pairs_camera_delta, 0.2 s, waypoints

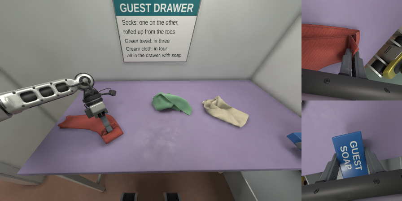R 566 159 359, 0 58 82, 100 0 0, 51. L -180 120 436, 35 90 25, 52 4 -86, 4. Base. Head 0 43. Camera 1248, 0 -73 -68

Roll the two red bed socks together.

R: position x=+10 y=+21 z=+16 rotation rx=+0.1 ry=+0.2 rz=-0.1 grip=-10 | L: position x=-6 y=+2 z=+13 rotation rx=-3.0 ry=+1.6 rz=-1.6 grip=-2 | base forward=+0 left=+0 turn_left=+0.0
